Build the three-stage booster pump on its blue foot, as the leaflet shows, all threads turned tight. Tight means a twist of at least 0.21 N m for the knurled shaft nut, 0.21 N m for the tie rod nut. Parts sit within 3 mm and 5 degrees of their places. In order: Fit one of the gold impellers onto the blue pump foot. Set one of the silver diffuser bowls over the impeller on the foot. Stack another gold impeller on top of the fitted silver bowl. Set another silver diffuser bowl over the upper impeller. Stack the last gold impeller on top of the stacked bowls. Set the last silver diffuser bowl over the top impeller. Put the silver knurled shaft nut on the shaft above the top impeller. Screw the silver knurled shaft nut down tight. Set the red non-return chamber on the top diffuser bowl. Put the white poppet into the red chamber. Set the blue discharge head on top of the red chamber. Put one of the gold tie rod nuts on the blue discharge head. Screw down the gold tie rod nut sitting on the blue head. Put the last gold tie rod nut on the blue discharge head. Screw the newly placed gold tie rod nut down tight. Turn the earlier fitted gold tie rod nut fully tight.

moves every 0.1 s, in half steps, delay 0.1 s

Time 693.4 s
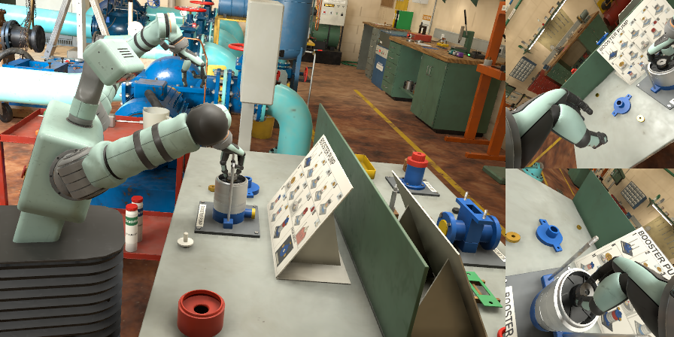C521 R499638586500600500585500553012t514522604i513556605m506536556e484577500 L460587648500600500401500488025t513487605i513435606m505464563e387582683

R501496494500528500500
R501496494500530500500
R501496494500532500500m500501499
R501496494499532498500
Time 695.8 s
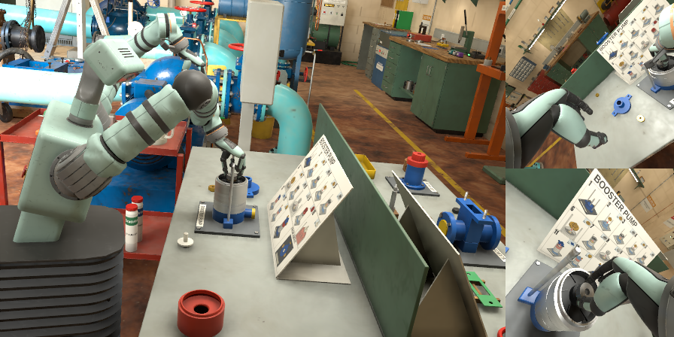C521 R500638586500600500596500471013t511522604i515556605m506538553e472564523 L460587649500600500401500488025t513487605i513435606m505464563e387582683

R497496497500500500500
hold
hold
hold
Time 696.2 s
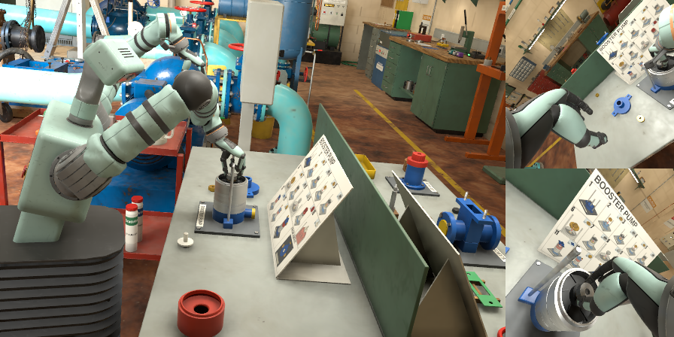C521 R500638586500600501596500472012t512522604i515556605m506538553e472564523 L460587648500600500401500488025t513487605i513435606m505464563e387582683

R497496497500500500500
Rt510538480i506464479
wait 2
Rt507528488i504473487
Rt501509498i501491498
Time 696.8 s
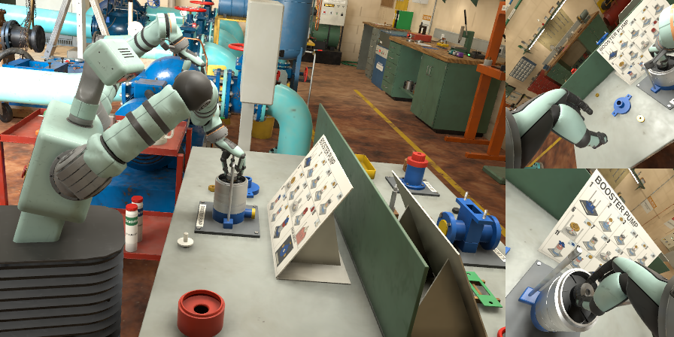C521 R500638586500600500596500473012t513522604i514556605m506538553e472564523 L460587648500600500401500488025t513487605i513435606m505464563e387582683

Rt499499500i501501500
Rt499499500i501501500
Rt499498500i500501500
Rt500498500i500501500
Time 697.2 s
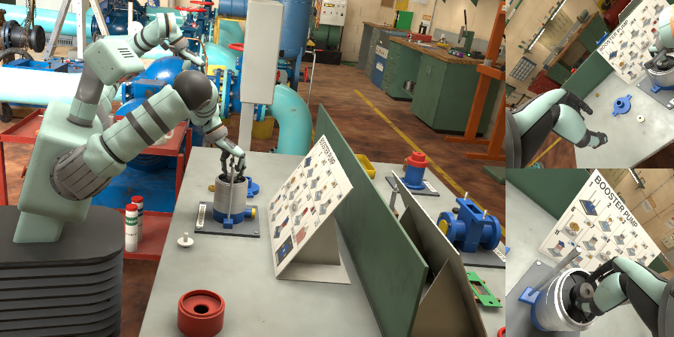C521 R499638586500600500596500472016t513520604i514558605m506538553e472564523 L460587648500600500401500488025t513487605i513435606m505464563e387582683

Rt500493500i500506500m500499502
Rt500493500i499509500m500499505
Rt500495500m500498506
Rt500499500i498502500m500499506
Rm499500505
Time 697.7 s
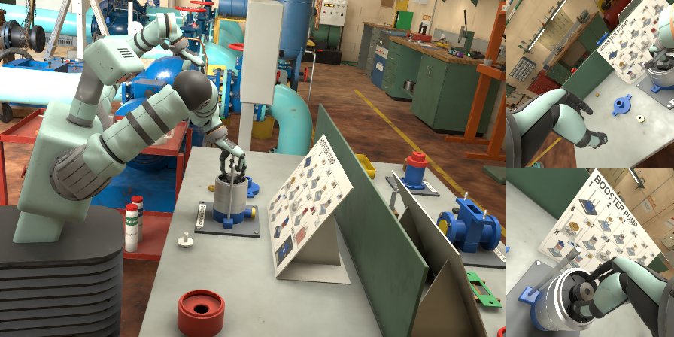C521 R499638586500600500596500472025t512513604i514566605m506537557e472564523 L460587648500600500401500488025t513487605i513435606m505464563e387582683

hold
Ri500499500m500500502
hold
Rm500500501
hold
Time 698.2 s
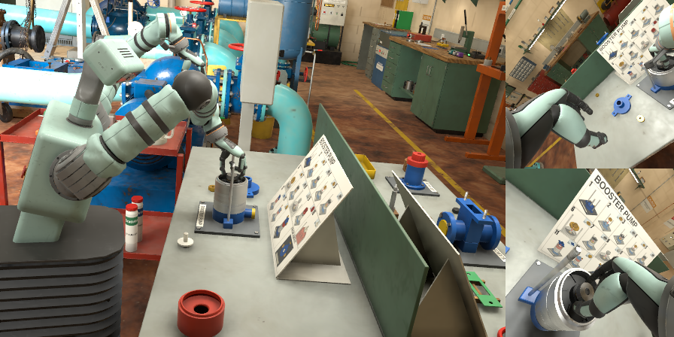C521 R499638586500600500596500472024t512514604i513565605m505536562e472564523 L460587648500600500401500488025t513487605i513435606m505464563e387582683

hold
R500498497500502500500
R499498496
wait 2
R499492498
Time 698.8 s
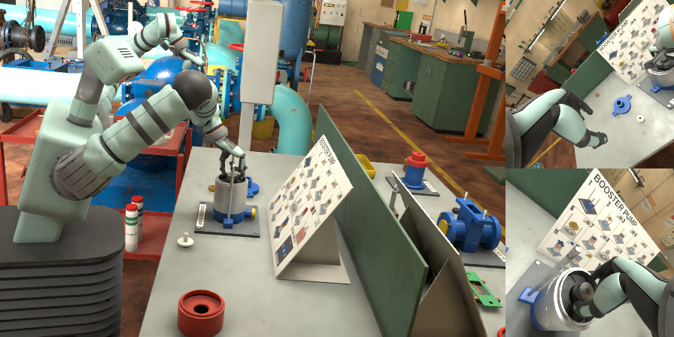C521 R499638586500600500596500471024t512514604i513565605m505537562e472564523 L460587648500600500401500488025t513487605i513435606m505464563e387582683

R499474496
R499452493
R498428494
R497410497
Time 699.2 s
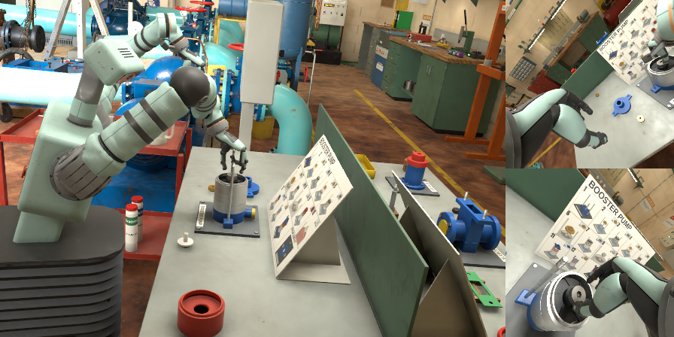C521 R500631585500600500596500471024t512514604i513565605m505537562e471562521 L460587648500600500401500488025t513487605i513435606m505464563e387582683

R497406497
R500412497
R500432497
R499454498
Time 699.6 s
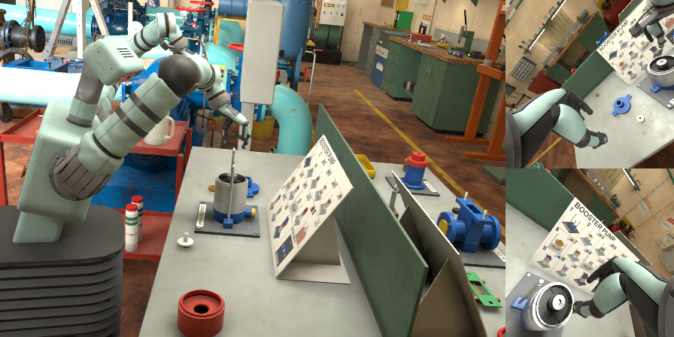C521 R500612585500600500596500471024t512514604i513565605m505537562e465555518 L460587648500600500401500488025t513487605i513435606m505464563e387582683

R499476498
hold
R497496497
hold
B500501499
B500506494
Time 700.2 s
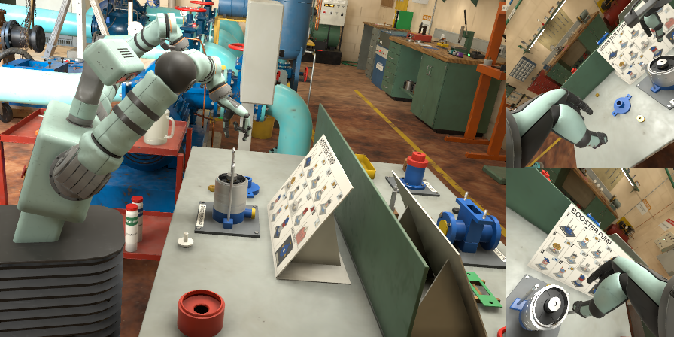C521 R500608585500600500596500471024t512514604i513565605m505537562e463554518 L460587648500600500401500488025t513487605i513435606m505464563e387582683

B500516484
B501528473
B501539463
B502547454
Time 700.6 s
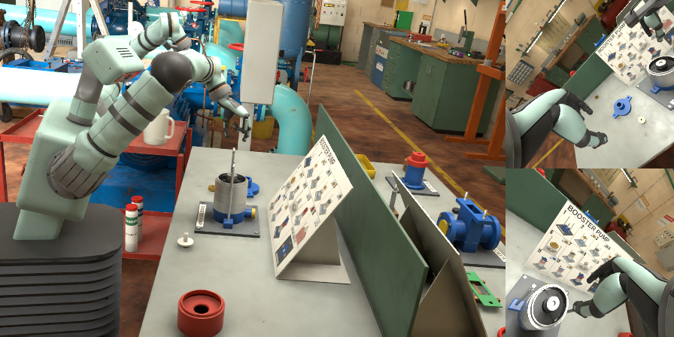C521 R499608584500600501594501467024t512514604i513565605m505537562e460554520 L463586649500600500400500493025t513487605i513435606m505464563e391582689

B503554447
B503560442
B503563439
B504563438
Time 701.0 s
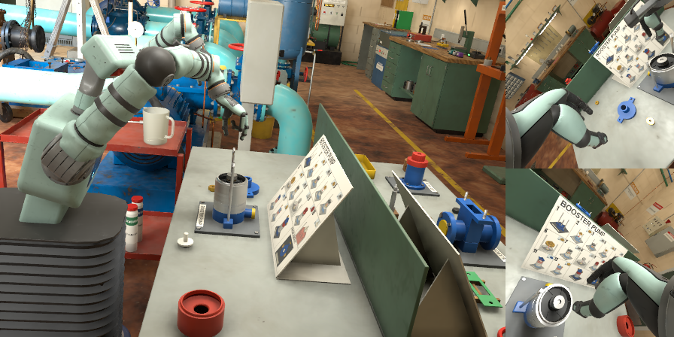C521 R498608588500600500588500452024t512514604i513565605m505537562e449554530 L473587658500600500400500509025t513487605i513435606m505464563e408582707

B504562439
B503559443
B502553449
B502545456
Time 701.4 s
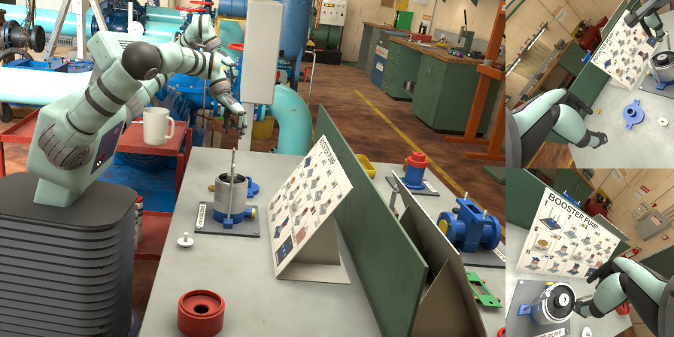C521 R497608591500600500577500437024t512514604i513565605m505537562e438554543 L486587665500600499404500527025t513487605i513435606m505464563e431582725

B501535465
B501525475
B500514487
hold
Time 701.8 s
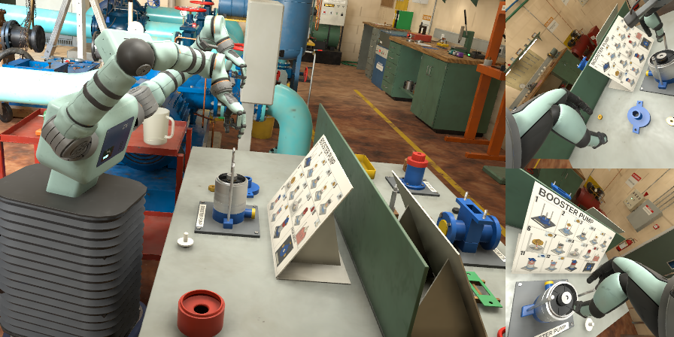C521 R497608593500600500570500428024t512514604i513565605m505537562e432554551 L494587668500600499407500538025t513487605i513435606m505464563e447582733

hold
hold
hold
hold
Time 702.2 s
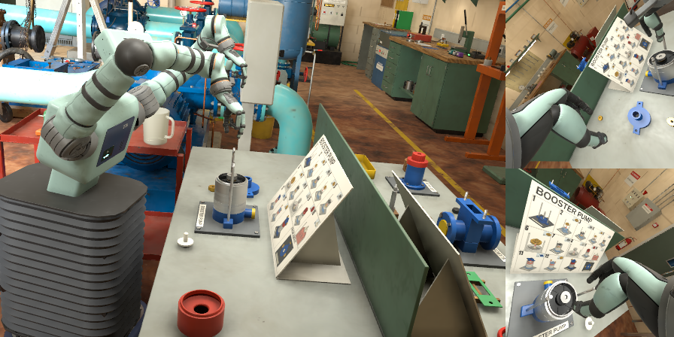C521 R497607592500600501569500428024t512514604i513565605m505537562e432554552 L494587667500600500408500538025t513487605i513435606m505464563e447582734

hold
hold
hold
R496504473500502500500
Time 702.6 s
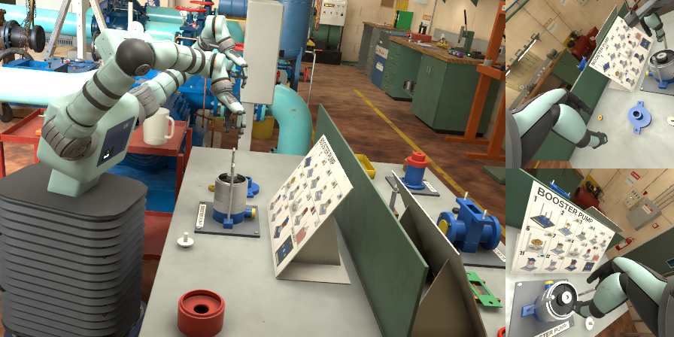C521 R497608593500600500569500428024t512514604i513565605m505537562e432554552 L494587668500600500408500538025t513487605i513435606m505464563e447582734

R497512448500506500500
R495520424500508500500
R492524405500508500500
R493526397500510500500
